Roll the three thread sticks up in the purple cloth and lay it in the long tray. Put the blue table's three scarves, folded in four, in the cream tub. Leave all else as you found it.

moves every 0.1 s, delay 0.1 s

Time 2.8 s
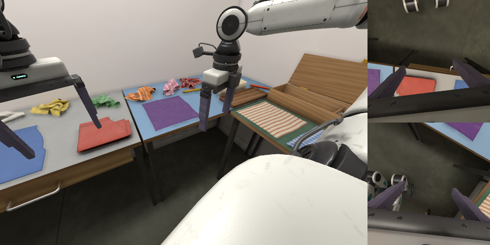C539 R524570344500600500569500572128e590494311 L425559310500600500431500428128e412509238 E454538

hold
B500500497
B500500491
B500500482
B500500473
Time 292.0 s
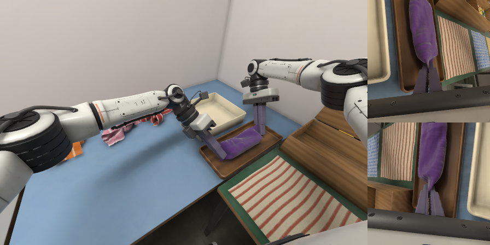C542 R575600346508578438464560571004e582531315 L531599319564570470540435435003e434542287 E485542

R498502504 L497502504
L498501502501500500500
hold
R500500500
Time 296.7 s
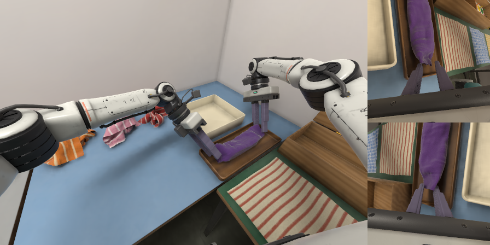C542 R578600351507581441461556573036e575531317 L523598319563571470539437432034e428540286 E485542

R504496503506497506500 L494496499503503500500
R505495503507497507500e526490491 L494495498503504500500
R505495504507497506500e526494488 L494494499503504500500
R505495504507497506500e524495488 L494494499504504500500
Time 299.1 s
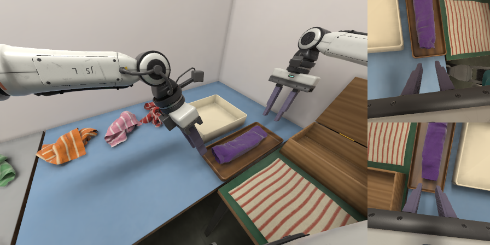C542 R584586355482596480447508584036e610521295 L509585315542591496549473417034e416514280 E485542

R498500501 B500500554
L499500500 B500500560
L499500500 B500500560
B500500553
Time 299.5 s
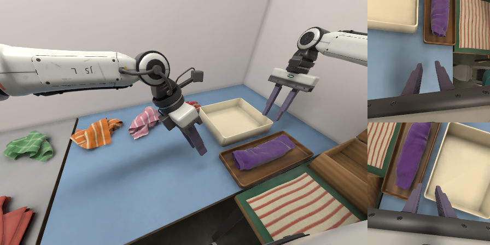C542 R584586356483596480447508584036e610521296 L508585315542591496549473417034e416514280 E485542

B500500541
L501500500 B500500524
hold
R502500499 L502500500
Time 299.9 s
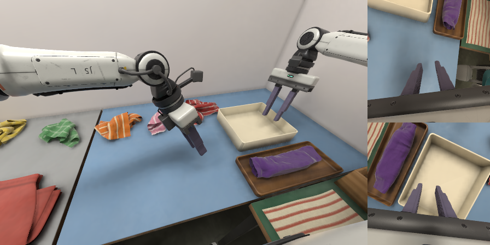C542 R584586356483596479447509584036e610521296 L509585316542590496549473417034e416514280 E485542

hold
hold
hold
R496499500501502500500 L497500501499498501495
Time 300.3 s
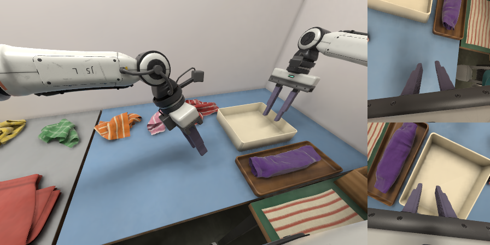C542 R584586355483596480447508584036e610521295 L509585316542591496549473417034e416514280 E485542

R491498500501505500500 L494500502499496502500
R485497500502509500500 L491499503498494502500
R480496500503511501500 L487499504497491503500
R477494499504513501500 L484498505497489504500
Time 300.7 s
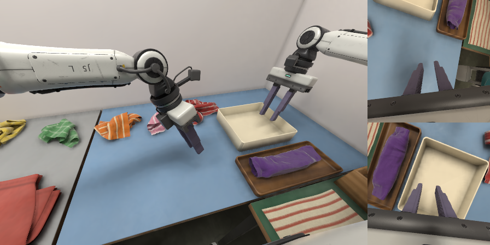C542 R579585355481597484456506589036e611521294 L506585317540592496556472422029e416513279 E485542

R474494499504515501500 L483498505496488505500
R473493500504516501500 L482499505496488505500
R473494500504516501500 L481499506496488505500
R473494500505516501500e503494494 L481498506496488505500
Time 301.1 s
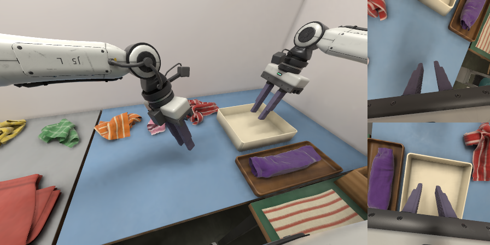C542 R566582355477597497480498598036e615521290 L497584319533594498573473437029e414509277 E485542

R473494500505516500500 L482498505496488505500
R473493500504516501500 L482498505496487505500
R473493500504515501500 L482499505496487506500
R474493500504515501500 L482499505496488506500
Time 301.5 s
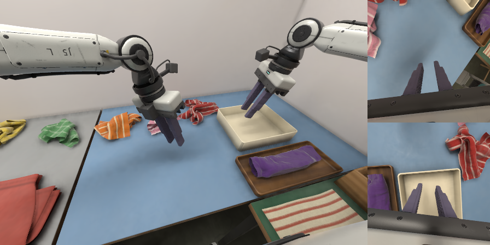C542 R555579355477597508502492600036e615518289 L489583321527596498585475453029e414507276 E485542

R474494500504516501500 L482498505496488505500
R474496500504516501500 L482498506497488504500
R473498501504516502500 L482500505497488505500
R472503504503515504500e490491507 L482501506498487505500
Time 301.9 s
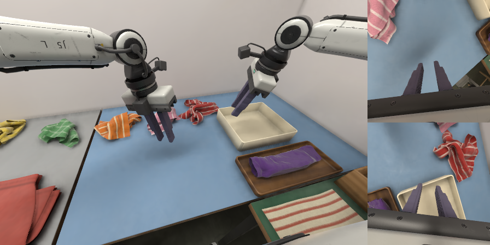C542 R542577355480596521529485595036e612514291 L480582324519598496594480473029e414504275 E485542

R472508505502515505500e488491509 L482502507499486504500
R472510506502515506500 L481503508499486503500
R471511506502515507500 L481503508499487503500
R471511506501515507500 L482503507500487504500
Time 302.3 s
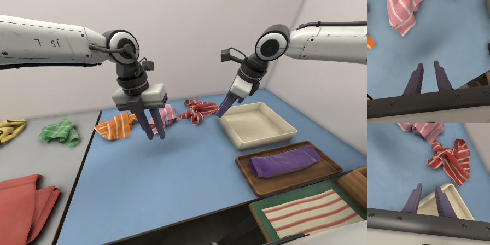C542 R531580357478593529548485586036e608512295 L473583327515599498598484492029e413503274 E485542

R472511507502515506500 L482503507500486504500
R472511507502515506500 L481503507499486504500
R472511506502515506500e478493513 L481503508499486504500e502495498
R472511506502516506500 L482503507500487504500
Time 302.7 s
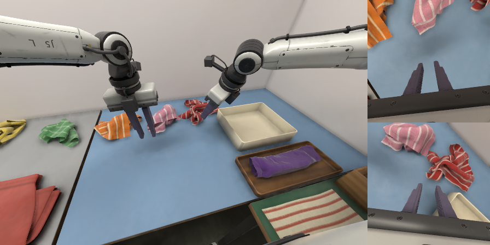C542 R518585360477590536568489572036e600511301 L465585330510600500599490514029e412502273 E485542

R471510506502516507500 L482503507500487504500
R472511506502515507500 L481503508499486504500
R473511506502515506500 L482503507499486503500
R475510506502514506500 L484503506500488503500
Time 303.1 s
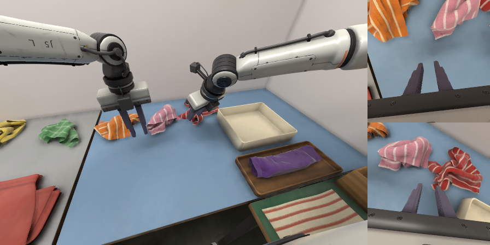C542 R503591363479587545586494551036e585509308 L455586333504600500593497537029e413501273 E485542

R478508505501511505500e476500509 L486502506500490503500
R484506503501508504500 L490502504500492502500
R490504503501506503500 L493502502500494501500
R495502501 L496500501
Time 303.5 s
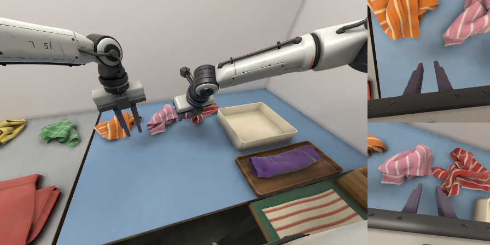C542 R496594365480585549592499539036e576509312 L451587335501600500587499549029e413501273 E485542

R498500500500501500500
hold
hold
hold
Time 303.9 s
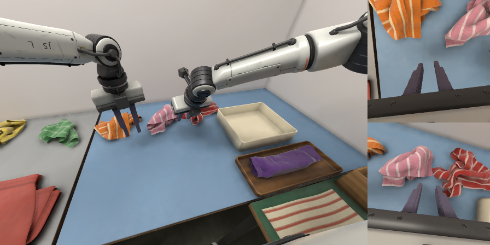C542 R495594365481585549593499538036e575509312 L450587335500600500587499549029e413501273 E485542

hold
R501500500
hold
R501500500
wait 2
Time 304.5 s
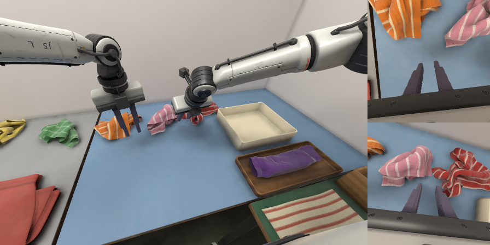C542 R496594365481585549593499538036e576509312 L450587335500600500587499549029e413501273 E485542

hold
R499501504499499500464
R497502507
R495504511498498499500
R494504514497496498500
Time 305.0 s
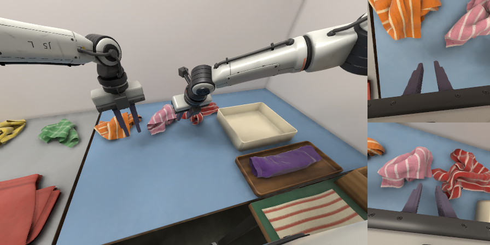C542 R495595367480585548592499539035e575510312 L450587335500600500587500549029e413501273 E485542

R493505517496495498500
R492506519496495498500
R492506518496496499500
R493505516496497499500
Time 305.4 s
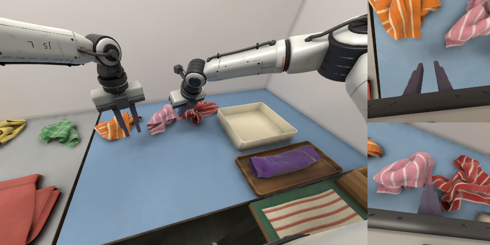C542 R491597376480589540589499546000e569515315 L450587335500600500587500549029e413501273 E485542

R495503512498497499500
R497502508499498499500
R499501504e494499501
hold
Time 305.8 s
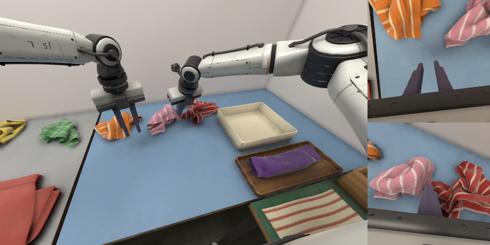C542 R490598379480591537587500549000e565518317 L450587335500600500587500549029e413501273 E485542

hold
R501500500500500500500
hold
R500500501
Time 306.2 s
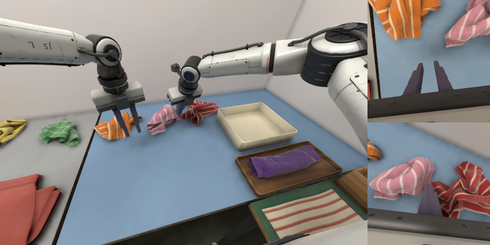C542 R490599380480591537587500549000e565517316 L450587335500600500587500549029e413501273 E485542

R499502501
R499504501
R499505502
R499505502
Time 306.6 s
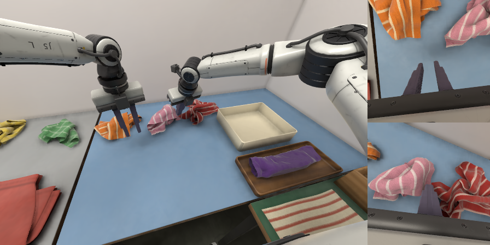C542 R489600380480591537587500549000e564518317 L450587335500600500587500549029e413501273 E485542

R499505502
R499505502
R498505502
R498505502
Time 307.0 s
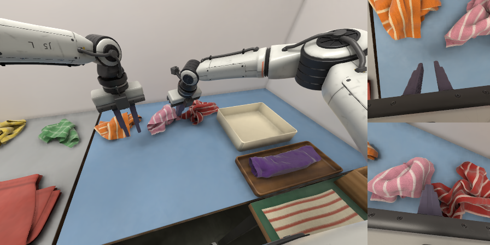C542 R489602381480591537587500549000e563520317 L450587335500600500587500549029e413501273 E485542

R498505502
R499505502
R499505502
R499505502
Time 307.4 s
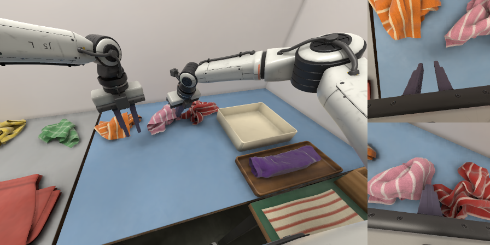C542 R488604382480591537587500549000e562522318 L450587335500600500587499549029e413501273 E485542

R499505502
R499505502
R499504502
R499504501
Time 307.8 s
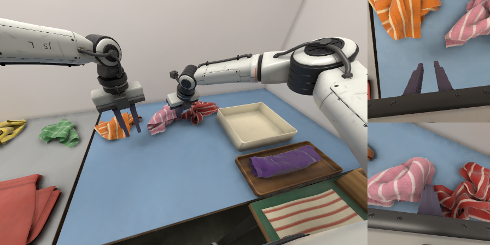C542 R488606383480591537587500549000e561523318 L450587335500600500587499549029e413501273 E485542

R499503500
hold
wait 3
R499500500
hold
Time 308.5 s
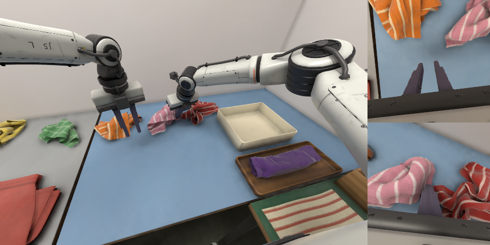C542 R487607383480591537587500549000e560524318 L450587335500600500587500549029e413501273 E485542

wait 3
R500501500
R500501500500500499500
R500501500
R500502500
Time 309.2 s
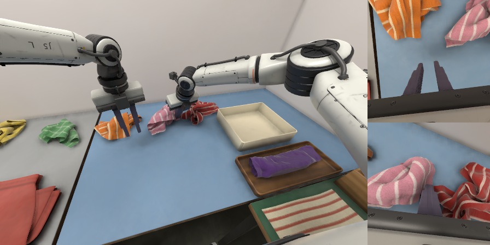C542 R487607383481591537587499549000e560524318 L450587335500600500587499549029e413501273 E485542

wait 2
R501502499
R502502496
R504503493
R505504490
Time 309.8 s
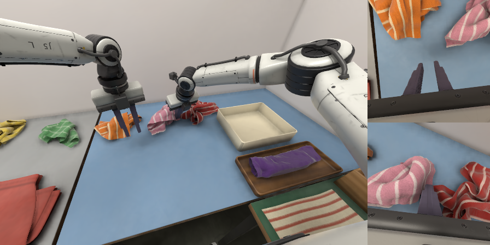C542 R487607382481591537587499549000e561523318 L450587335500600500587499549029e413501273 E485542

R507506488499500500500
R508507485
R509508483
R509510483
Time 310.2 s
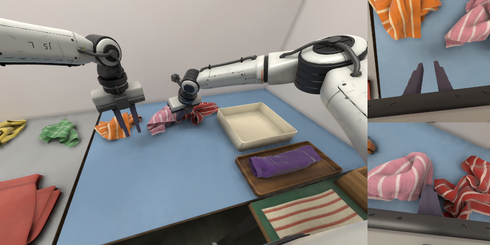C542 R490607378480590538587499549000e565522318 L450587335501600500587499549029e413501273 E485542

R510511482
R511512481
R510513482
R510513483
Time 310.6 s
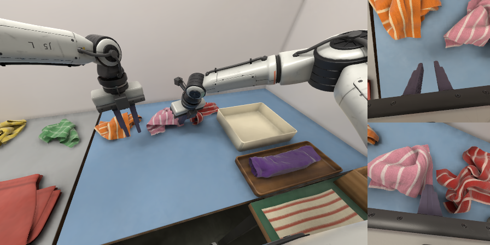C542 R493607371479590539587499549000e571520316 L450587335501600500587499549029e413501273 E485542

R509514485
R508513488
R507513490
hold
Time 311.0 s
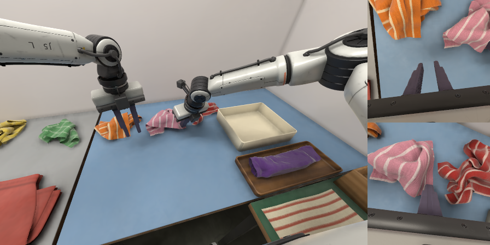C542 R495607367479590539587499549000e574519315 L450587335501600500587499549029e413501273 E485542

hold
hold
R504511495497498498528
R505509494496496496500
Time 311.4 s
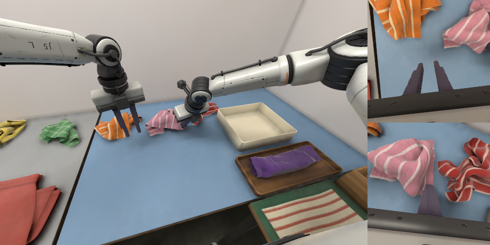C542 R495607366479590538587499550000e575519315 L450587335501600500587499549029e413501273 E485542

R505505494495494495500
R504500494495492494500
R504495495496490493500
R503490496497488493500
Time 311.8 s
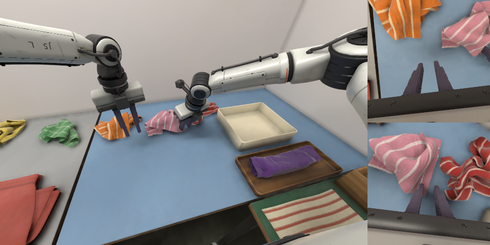C542 R497607363483594530580495560028e574518315 L450587335500600500587500549029e413501273 E485542

R502489496497487494500
R502491497497487494500
R502494498498487495500
R501496500498487496500e497498500
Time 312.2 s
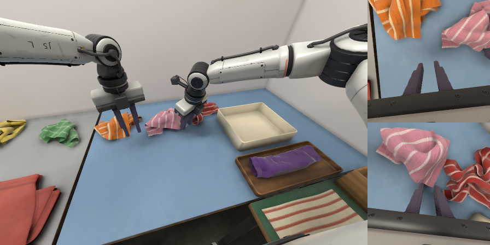C542 R498603362486596523565491575028e573517315 L450587335500600500587499549029e413501273 E485542

R501498500498487496500
R500498500498487496500
R500499499498486497500
R501499499498486497500
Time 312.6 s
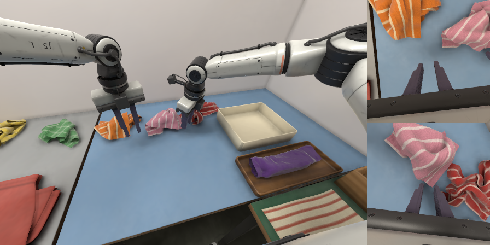C542 R498602362487598517547491588028e571518316 L450587335500600500587499549029e413501273 E485542

R501498500498487496500
R500498500498487496500
R500498499498486496500
R501498500498486496500
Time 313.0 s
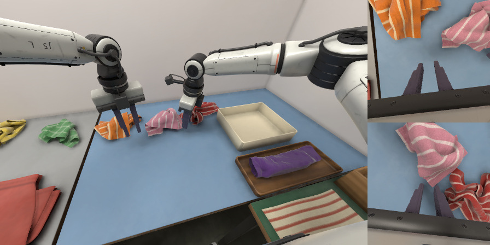C542 R499601361489599512530491595028e570519316 L450587335500600500587499549029e413501273 E485542

R501498500498487497500e493499501
R501498499498487497500
R502498500499487496500
R502499500499486496500
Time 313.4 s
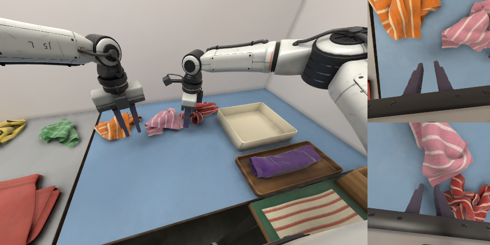C542 R499600361493600507507493600028e566519317 L450587335500600500587500549029e413501273 E485542

R501498500498486496500
R500498500498487496500
R501498500498487496500
R502498500498487497500
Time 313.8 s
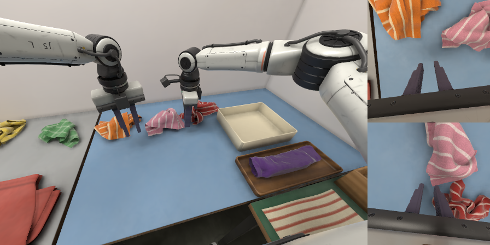C542 R500599361498600504488496599028e563520317 L450587335500600500587500549029e413501273 E485542

R501498500499488497500
R501498500499490497500
R501499500499492498500
R500500500499495499500
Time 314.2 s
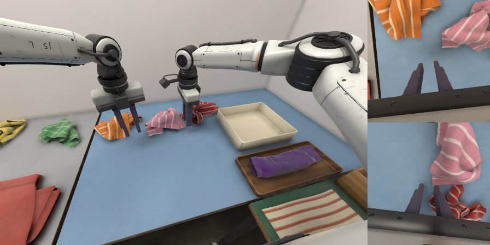C542 R500598361502600501470499596028e560521318 L450587335500600500587499549029e413501273 E485542

R500500500500498499500
R500499500500499499500
hold
hold
